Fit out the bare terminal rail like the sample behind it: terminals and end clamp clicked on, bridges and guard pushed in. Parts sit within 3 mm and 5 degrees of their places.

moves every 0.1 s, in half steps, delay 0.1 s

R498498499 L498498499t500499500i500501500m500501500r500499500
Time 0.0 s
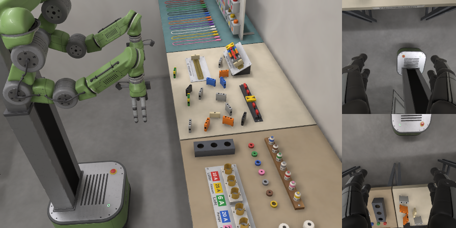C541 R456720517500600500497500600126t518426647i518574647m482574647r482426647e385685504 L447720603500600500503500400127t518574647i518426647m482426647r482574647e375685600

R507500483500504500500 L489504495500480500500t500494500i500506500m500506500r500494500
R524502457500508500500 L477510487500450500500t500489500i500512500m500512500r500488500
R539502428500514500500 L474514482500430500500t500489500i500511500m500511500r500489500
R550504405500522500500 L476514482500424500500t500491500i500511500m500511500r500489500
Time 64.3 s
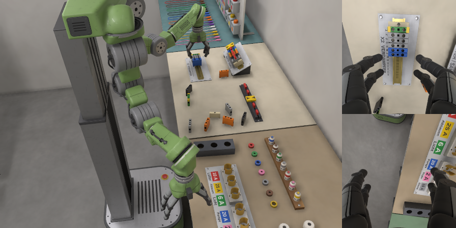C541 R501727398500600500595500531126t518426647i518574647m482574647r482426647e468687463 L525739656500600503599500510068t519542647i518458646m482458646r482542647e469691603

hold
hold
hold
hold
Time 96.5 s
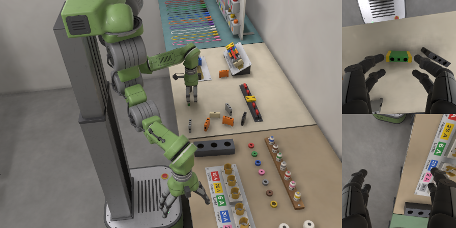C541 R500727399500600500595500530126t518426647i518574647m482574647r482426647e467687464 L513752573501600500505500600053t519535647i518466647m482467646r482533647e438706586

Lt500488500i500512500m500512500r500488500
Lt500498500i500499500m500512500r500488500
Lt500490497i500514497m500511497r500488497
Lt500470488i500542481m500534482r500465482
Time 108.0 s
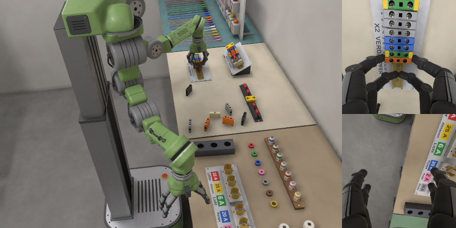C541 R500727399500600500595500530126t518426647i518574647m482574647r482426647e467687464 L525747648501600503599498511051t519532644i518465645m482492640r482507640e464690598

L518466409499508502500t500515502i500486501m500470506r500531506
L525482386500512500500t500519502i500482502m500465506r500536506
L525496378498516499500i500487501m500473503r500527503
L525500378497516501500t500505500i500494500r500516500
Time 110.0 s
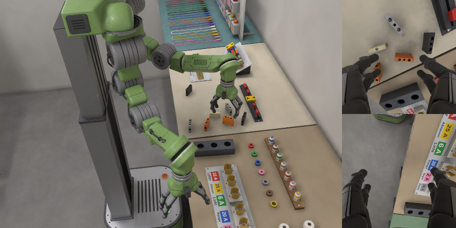C541 R500727398500600500595500530126t518426647i518574647m482574647r482426647e467688464 L550743527499600501589501455084t519550647i518450647m482451647r482550647e484686564

L502502494
hold
hold
L497520501500502500500t500497500i500503500m500502500r500497500
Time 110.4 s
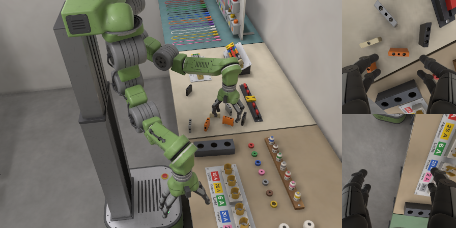C541 R500727399500600500595500530126t518426647i518574647m482574647r482426647e467688464 L551743525500600500589500455084t519550647i518450647m482451647r482550647e484686563

L496540501500504500500t500492500i500508500m500508500r500492500
L496540501t500489500i500512500m500511500r500488500
L497530501499502497500t500491500i500512500m500511500r500488500
L497518501t500494500i500512500m500512500r500488500
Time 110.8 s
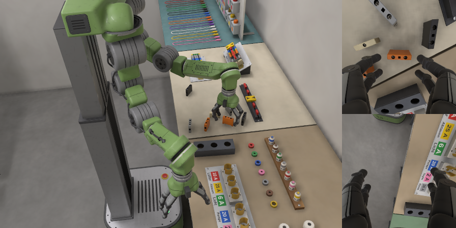C541 R500727398500600500595500530126t518426647i518574647m482574647r482426647e467688464 L551751524500600500588500453066t519541647i518459647m482459647r482541647e484689563

L497508501t500491500i500512500m500512500r500488500
L497502501500500500500t500488500i500512500m500512500r500488500
Lt500488500i500512500m500513500r500488500
Lt500491498i500514497m500512497r500488497
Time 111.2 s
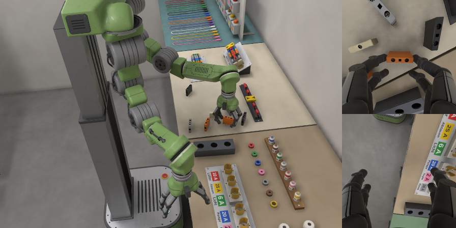C541 R500727399500600500595500530126t518426647i518574647m482574647r482426647e467688464 L551752524500600500588500453048t519532647i518469647m482473647r482527647e484689563

Lt500472489i500542481m500535482r500465483
L497496503t500456476i500560458m500550462r500451463
L497470501t500451471i500563450m500543462r500457462
L498442506t500449469i500565447m500538467r500461467
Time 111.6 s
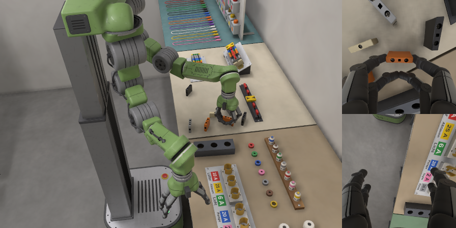C541 R500727399500600500595500530126t518426647i518574647m482574647r482426647e467688464 L550752525500600500588500453045t519530646i518470647m482496638r482505638e484689564

L492426525500496500500t499450470m500538469r500462469
L487426548500494500500
L481452582500490500500
L475484609501488503500m500538467r500461467
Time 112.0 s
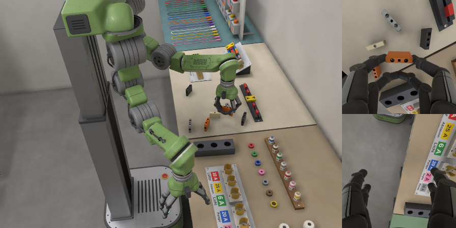C541 R500727398500600500595500530126t518426647i518574647m482574647r482426647e467688464 L549737531501600499590499455045t518530646i518470647m482496639r482505639e479686569

L471498621501486503500
L472500623502482501500
L472500623502482501500
L472500623502482501500
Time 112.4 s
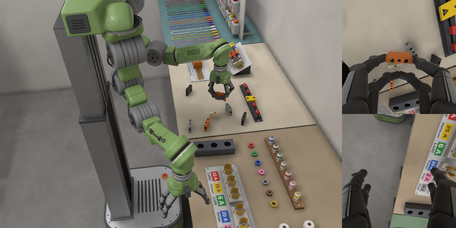C541 R500727399500600500595500530126t518426647i518574647m482574647r482426647e467688464 L543736561501600499595499468045t517530646i518470647m482496639r482505639e469687579

L471500621502480501500
L471502623501480503500
L472502623501480503500
L472500623502480501500
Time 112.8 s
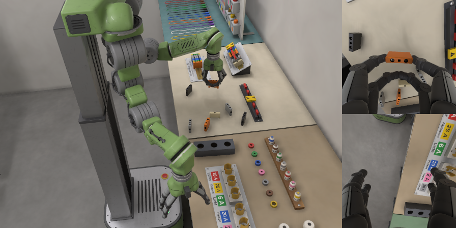C541 R500727399500600500595500530126t518426647i518574647m482574647r482426647e467688464 L538736583500600499598500480045t517530646i518470647m482496639r482505639e462688585

L472500623502480501500
L472500623502480501500
L472500623502480501500
L471500623502482501500
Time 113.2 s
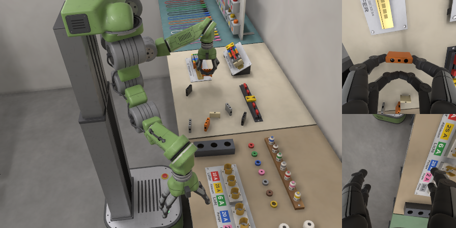C541 R500727399500600500595500530126t518426647i518574647m482574647r482426647e467688464 L533736609500600499600500495045t517530646i518470647m482496639r482505639e460687589

L471500623502484501500
L471504621502486501500
L476524606502490501500
L480544584502492501500
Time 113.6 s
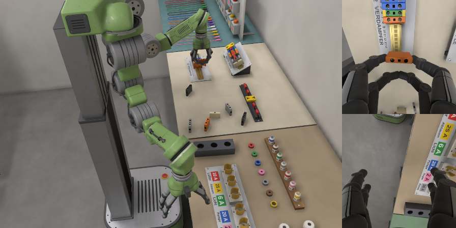C541 R500727399500600500595500530126t518426647i518574647m482574647r482426647e467688464 L528737635500600499600500507045t517530646i518470647m482496639r482505639e464687596

L487552548
L495548517
L497530501
L496510499503500499500t501450470i499565447r500461466
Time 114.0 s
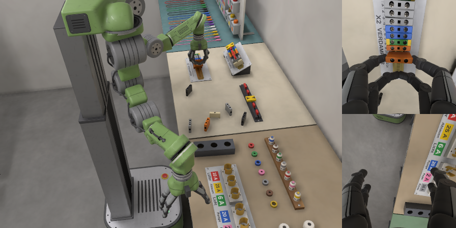C541 R500727399500600500595500530126t518426647i518574647m482574647r482426647e467688464 L526747644499600499600501509045t517530646i518470647m482496639r482505639e465690598

L498500499i499565447
Li499565447
Li499565447
Li498565447
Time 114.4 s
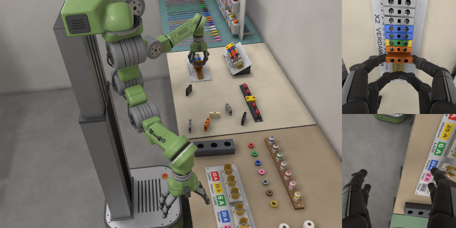C541 R500727399500600500595500530126t518426647i518574647m482574647r482426647e467688464 L526748643500600500600500509045t518530646i518470647m482496639r482505639e464691597

L497502503500498500500i498565447
L496506507500496500500i498565447
L496510507i498565447
L496512505i498565447
L497512503i498565447
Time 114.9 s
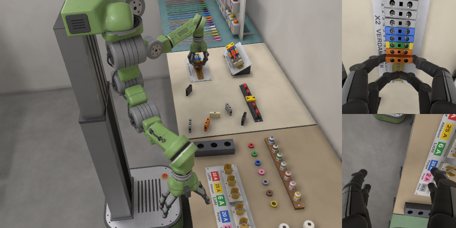C541 R500727399500600500595500530126t518426647i518574647m482574647r482426647e467688464 L525750644500600500599500511045t518530646i518470647m482496639r482505639e465691598

L497512501i498565447
L497512501i498565447
L496518499i498566448
L494524498t501451472i498566448
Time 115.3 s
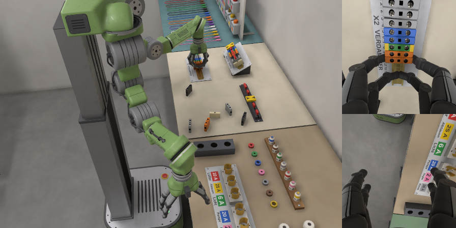C541 R500727398500600500595500530126t518426647i518574647m482574647r482426647e467688464 L526751645500600500599500511045t518529645i518469646m482496639r482505639e465692598

L494528498t501452473i498567449
L494530500t500452472i500566452
L494528500
hold
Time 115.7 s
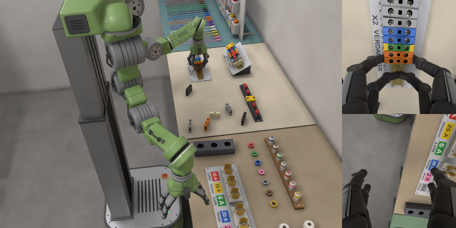C541 R499727398500600501595500530126t518426647i518574647m482574647r482426647e467688464 L526752645501600502599499510045t519528644i518468644m482496639r482505639e465693597

hold
L496512501497500501500t500473491i500541485m500522486r500477486
L497500501498500499500t500500501i500501501m500501500r500499500
L499498502498500499500t500501500i500500501m500499500r500501500
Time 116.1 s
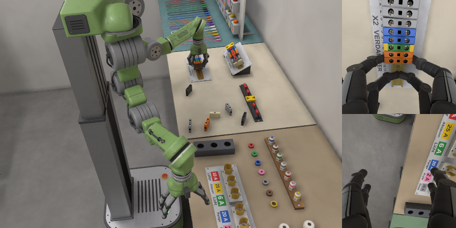C541 R500727399500600500595500530126t518426647i518574647m482574647r482426647e467688464 L526752645501600502599499511047t518530645i518467645m482495640r482506640e464693597

L499494502t500501500i500499500
L498470499t500501499m500500499r500500499
L499446491501498498500t500502500i500499500m500499500r500501500
L500448452500490500500t500509501i500492501m500484504r500516504
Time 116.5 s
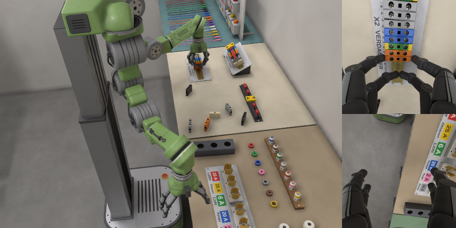C541 R500727399500600500595500530126t518426647i518574647m482574647r482426647e467688464 L526744643501600502599498512052t518533644i518465645m482492640r482508641e464691597

L503466409498484499500t500515502i500486501m500470506r500530506
L506482387498478499500t500518502i500482501m500464506r500535505
L505494380497474501500t500513501m500472503r500527502
L508500379497470501500t500506500i500494500r500516500
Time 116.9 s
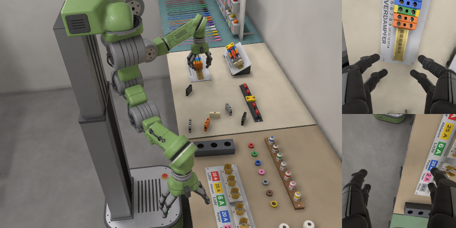C541 R500727399500600500595500530126t518426647i518574647m482574647r482426647e467688464 L527741622501600502596499527088t518551647i518448647m482458647r482542647e457691589

L508502379497468501500t501500500i500500499
L506502378498466499500t500498500i500503500m500497499
L508502379496464499500t500498500i500503500
L508500379496462499500r500501500
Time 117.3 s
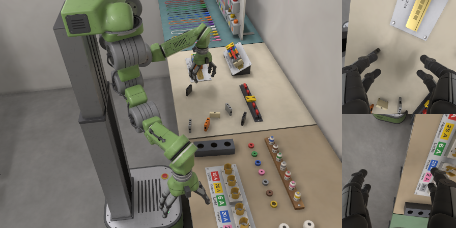C541 R500727399500600500595500530126t518426647i518574647m482574647r482426647e467688464 L529741595500600502587498550086t518551647i518449646m482451646r482549646e454694585

L508500379496462501500m500499500
L507500381496462501500
L505502380498462499500
L505500380498464499500
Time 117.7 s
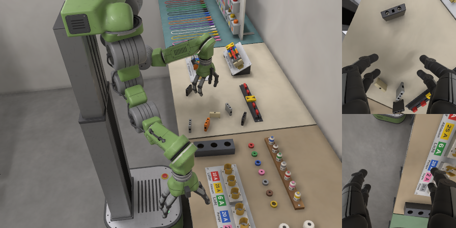C541 R500727399500600500595500530126t518426647i518574647m482574647r482426647e467688464 L530741569500600502569499572085t518550647i518449646m482450646r482550646e457697583

L505500380496466499500
L505500380496468499500
L505500380496470499500
L504500384496474499500
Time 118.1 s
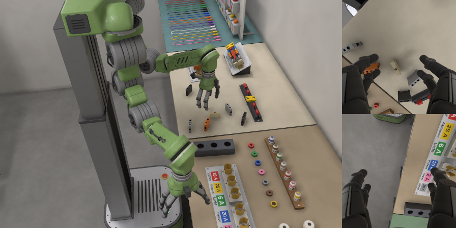C541 R500727399500600500595500530126t518426647i518574647m482574647r482426647e467688464 L532741543500600501550499587085t518550647i518449646m482450646r482550646e465699576

L504500392498478499500
L503506417497486501500
L501512444496492499500
L498508472
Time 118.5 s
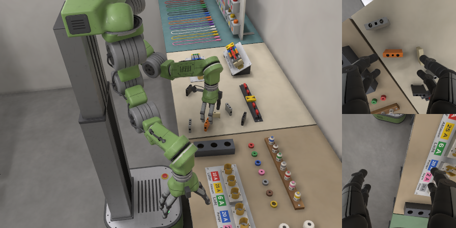C541 R500727398500600500595500530126t518426647i518574647m482574647r482426647e467688464 L532743523500600501539499592085t518550647i518449646m482450646r482550646e471699567

L498502493
hold
hold
L498518499499498502500t500497500i500503500m500503500r500497500
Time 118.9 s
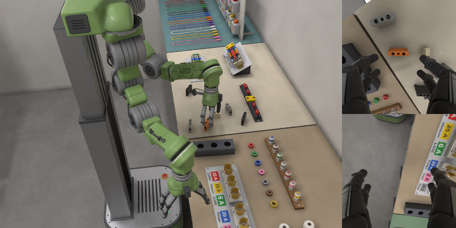C541 R500727399500600500595500530126t518426647i518574647m482574647r482426647e467688464 L532744523500600500539500592085t518550647i518449646m482450646r482550646e471700567

L498538499t500492500i500509500m500509500r500491500
L497540501t500489500i500512500m500512500r500488500
L497532501498500499500t500491500i500512500m500512500r500488500
L497518501t500494500i500512500m500512500r500488500
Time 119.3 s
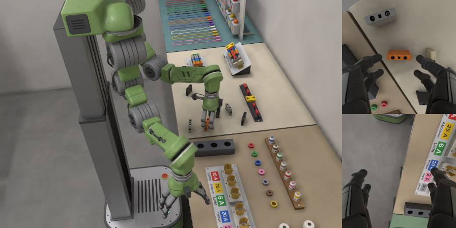C541 R500727398500600500595500530126t518426647i518574647m482574647r482426647e467688464 L532752523499600500538501593061t518539647i518462646m482463646r482537646e471702567

L499508504t500492500i500512500m500512500r500488500
Lt500489500i500512500m500512500r500488500
Lt500488500i500512500m500512500r500488500
Lt500491498i500513497m500511497r500489497
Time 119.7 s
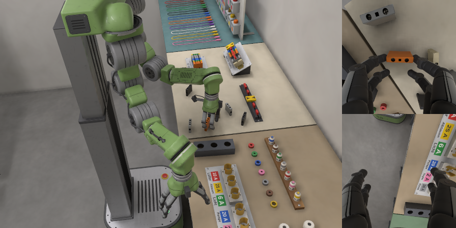C541 R500727399500600500595500530126t518426647i518574647m482574647r482426647e467688464 L532752523499600499538501593048t518533647i518469647m482476647r482524647e471703568

Lt500472490i500541482m500534483r500466483
L497496501t500456477i500560459m500549463r500451463
L497472501t500451471i500563450m500543462r500457462
L499444504t500449469i500565448m500538468r500462468
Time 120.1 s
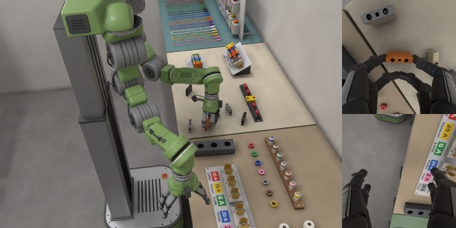C541 R500727398500600500595500530126t518426647i518574647m482574647r482426647e467688464 L532750523499600499538501593045t518530646i518470647m482495637r482504637e471702568

L497426522500506500500t500450470m500538469r500462469
L498426547500512500500
L501452580500518500500
L502482607502524501500
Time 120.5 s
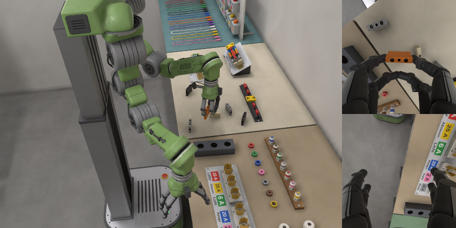C541 R500727398500600500595500530126t518426647i518574647m482574647r482426647e467688464 L533736532500600499545501589045t518530646i518470647m482495639r482504639e469697571

L500498621502528501500
L500502623502530501500
L500502621502532501500
L500502621502536501500
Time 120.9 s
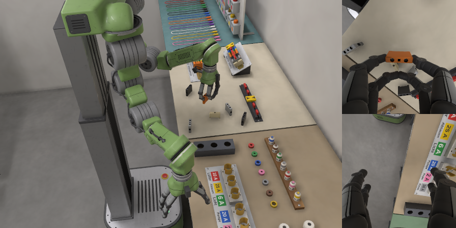C541 R500727399500600500595500530126t518426647i518574647m482574647r482426647e467688464 L533736561500600499566501575045t518530646i518470647m482495639r482504639e463696580

L499500619502538501500
L496500620503538499500
L493502624503538499500
L489502624503538499500
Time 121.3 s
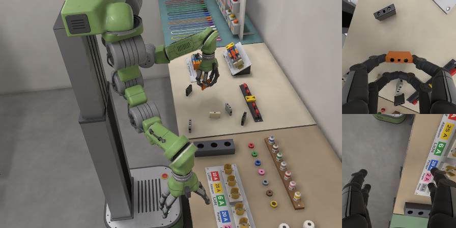C541 R500727399500600500595500530126t518426647i518574647m482574647r482426647e467688464 L533736584500600499583501556045t518530646i518470647m482495639r482504639e459693584

L483500622502536501500
L481500624504536501500
L479502623504534501500
L479500621503532499500
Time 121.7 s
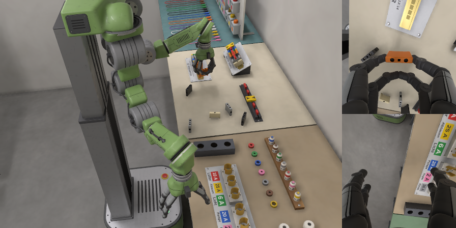C541 R500727399500600500595500530126t518426647i518574647m482574647r482426647e467688464 L530736610500600499595501532045t518530646i518470647m482495639r482504639e459690588

L481500622503530499500
L479504621502526501500
L482524605502520501500
L487544582503516499500
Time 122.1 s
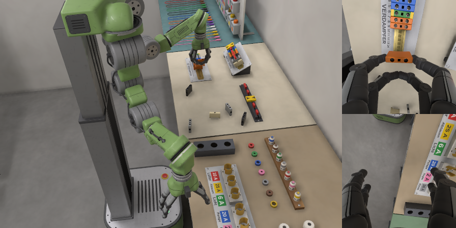C541 R500727399500600500595500530126t518426647i518574647m482574647r482426647e467688464 L527738635500600499599500514045t518530646i518470647m482495639r482504639e463688594

L492554546
L495550515
L495530503
hold
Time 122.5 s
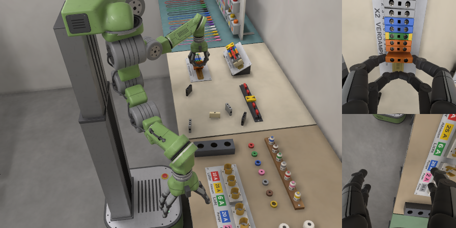C541 R500727399500600500595500530126t518426647i518574647m482574647r482426647e467688464 L526748640500600500600500510045t518530646i518470647m482495639r482504639e464692596

L498500499
hold
hold
hold
L497502503
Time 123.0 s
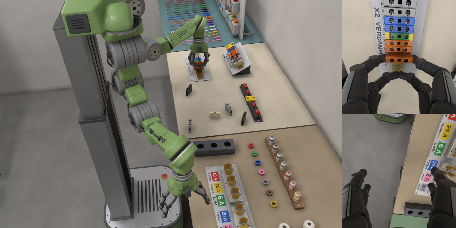C541 R500727399500600500595500530126t518426647i518574647m482574647r482426647e467688464 L526748640500600500600500510045t518530646i518470647m482495639r482504639e463692596

L496508507
L496512505
L497512503
L497512501
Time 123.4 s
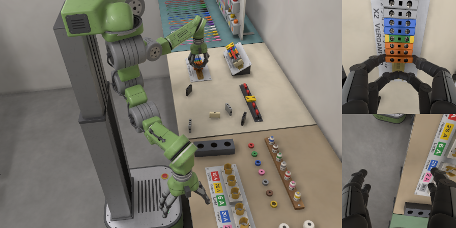C541 R500727399500600500595500530126t518426647i518574647m482574647r482426647e467688464 L526750641500600500600500510045t518530646i518470647m482495639r482504639e463693596

L497514501
L497516501t500451472i500566447m500538467r500462467
L496520499
L496526499t501454474
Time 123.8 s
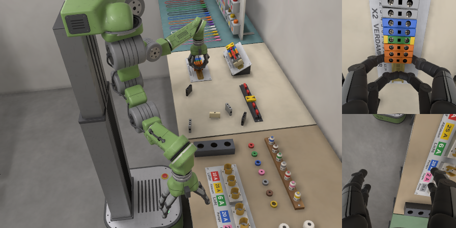C541 R499727398500600501595500530126t518426647i518574647m482574647r482426647e467688464 L526752641501600501599499510045t518528645i518468645m482495639r482504639e463694596

L494530498
L494530498t500452472i500566453
hold
hold
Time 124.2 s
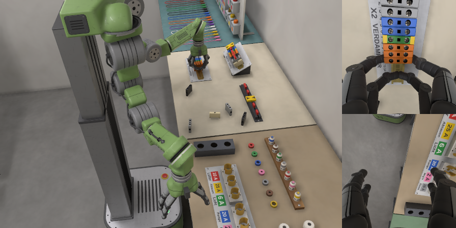C541 R499727398500600500595500530126t518426647i518574647m482574647r482426647e467688464 L526752642501600502599499510045t518528644i518468643m482495639r482504639e463694596

L496512501497500501500t500462482i500556471m500531477r500469477
L497500501500500500500t500486497i500522496m500512494r500488494
L499498502t501500500i500500501m500501500r500499500
L499494502t500501500i500499500m500499500r500501500
L498472499t500501499
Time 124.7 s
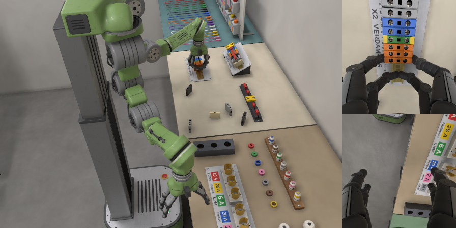C541 R500727399500600500595500530126t518426647i518574647m482574647r482426647e467688464 L526752641501600503599499510049t519530645i518466645m482494640r482506640e463694595

L502448492499498497500t500502499i500500499m500499499r500501499
L517448457498492499500t500505500i500496500m500493501r500507501
L534464418500484500500t500512502i500489501m500476505r500523505
L544482396500478500500t500517502i500484502m500467506r500534506
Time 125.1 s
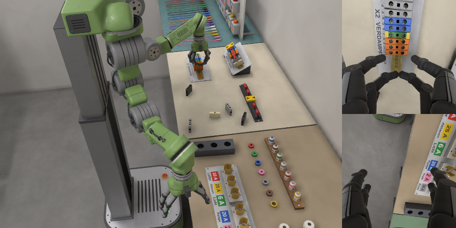C541 R500727399500600500595500530126t518426647i518574647m482574647r482426647e467688464 L529743635501600502599498514056t519534644i518463645m482489641r482511641e463692593

L549494389498474499500t500517501i500484501m500468504r500533504
L551500388497470501500t500510501i500490501m500479502r500522502
L551500390497468501500t500502500i500497500m500489500
L551500390496466499500t500498500i500502500m500495500r500505500
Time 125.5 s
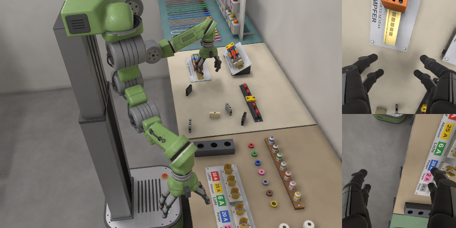C541 R500727399500600500595500530126t518426647i518574647m482574647r482426647e467688464 L540741611500600503594499534091t519552646i518446646m482454647r482547647e468693589

L551500390497464497500i500504500
L550498392496462499500
L550498392496462499500m500499500
L550500392496462499500
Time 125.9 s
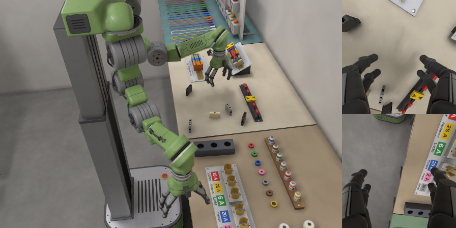C541 R500727399500600500595500530126t518426647i518574647m482574647r482426647e467688464 L551741587499600502581499559085t519550646i518449646m482451646r482550647e477694584

L550500392498462499500
L550498392499464497500
L550498392497466497500
L548498391496468499500
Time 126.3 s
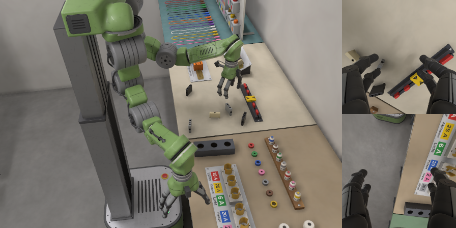C541 R500727399500600500595500530126t518426647i518574647m482574647r482426647e467688464 L562741563499600502562499579085t519550646i518450646m482450646r482550647e489692575

L548498393497470497500
L544498396497474497500
L541500406499480497500
L533504426499486497500
